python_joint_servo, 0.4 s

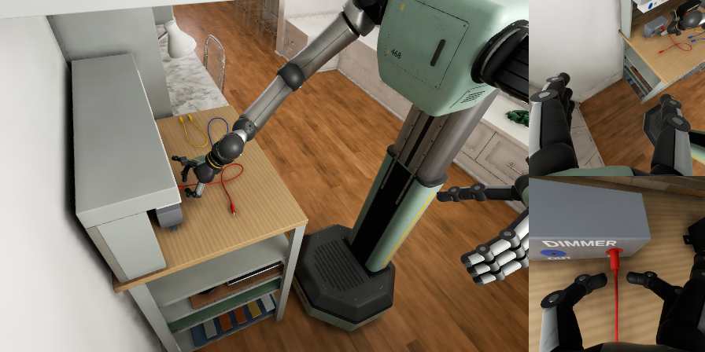R joints 36 21 -54 71 0 -62 138, 723 -195 32, 63 -24 -74, -5 -96 27, 25, tips 0 -22 129, 23 102 129, 0 20 131, -23 103 129. L joints 111 120 -80 140 -68 19 172, 386 404 414, 65 -34 -68, -56 -82 -13, 126, tips 0 76 145, 23 -74 147, 0 -74 147, -23 -74 147. Torso joints 923. Base. Camera 788 517 783, -32 -63 -71, -91 41 5
right.servo_j([0.624, 0.368, -0.938, 1.244, -0.009, -1.090, 2.405])
right.gripper.move(0.025)
right.move_thumb(0.000, -0.022, 0.129)
right.move_index(0.023, 0.102, 0.129)
right.move_middle(0.000, 0.020, 0.131)
right.move_ring(-0.023, 0.103, 0.129)
left.servo_j([1.937, 2.099, -1.390, 2.440, -1.182, 0.323, 3.005])
left.gripper.move(0.126)
left.move_thumb(0.000, 0.076, 0.145)
left.move_index(0.023, -0.074, 0.147)
left.move_middle(0.000, -0.074, 0.147)
left.move_ring(-0.023, -0.074, 0.147)
torso.move(0.923)
base.move(0.000, 0.000, 0.000)

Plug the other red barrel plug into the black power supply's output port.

right.servo_j([0.524, 0.478, -0.826, 1.537, -0.167, -1.141, 2.386])
right.move_thumb(0.000, -0.023, 0.129)
right.move_ring(-0.023, 0.102, 0.129)
left.servo_j([1.938, 2.099, -1.388, 2.441, -1.182, 0.324, 3.006])
